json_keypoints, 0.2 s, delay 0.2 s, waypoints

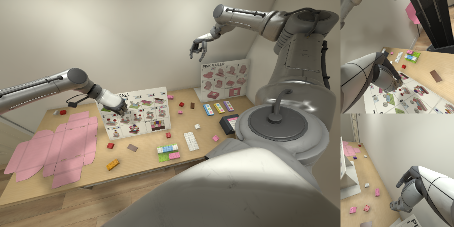R 652 -579 359, -8 24 -97, 95 32 0, 30, tips 13 19 134, 16 82 136, 7 47 80, -10 43 71. L 564 -28 253, 13 -15 -98, 74 67 -1, 0, tips 17 -42 133, 18 -55 135, 7 -48 73, -11 -45 65. Base. Head -33 52. Camera 121 -43 733, 51 -33 -79, -54 -84 0
{"right": {"points": [662.2, -607.6, 475.0, 628.5, -586.7, 359.1, 675.5, -571.0, 358.8], "thumb": [13.3, 18.9, 134.4], "index": [16.4, 82.3, 135.6], "middle": [6.8, 47.1, 80.1], "ring": [-10.5, 43.4, 71.2]}, "left": {"points": [549.3, -10.5, 370.6, 571.8, -21.5, 252.8, 556.9, -34.9, 252.9], "thumb": [17.2, -42.1, 133.2], "index": [18.3, -55.1, 135.2], "middle": [7.0, -47.6, 73.0], "ring": [-10.8, -44.5, 64.8]}, "base": [0.0, 0.0, 0.000], "head": [-0.569, 0.912]}

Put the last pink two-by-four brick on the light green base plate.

{"right": {"points": [688.0, -568.0, 466.4, 662.6, -535.6, 350.9, 712.2, -535.3, 350.8], "thumb": [13.7, 19.1, 134.7], "index": [16.4, 81.8, 135.6], "middle": [6.7, 47.2, 79.3], "ring": [-10.4, 43.4, 71.3]}, "left": {"points": [549.3, -10.6, 370.7, 571.5, -22.2, 252.9, 556.6, -35.5, 253.1], "thumb": [17.5, -44.1, 132.7], "index": [19.3, -52.2, 134.4], "middle": [7.0, -47.6, 72.1], "ring": [-10.8, -44.4, 64.4]}, "base": [0.1, -0.4, 0.001], "head": [-0.566, 0.912]}
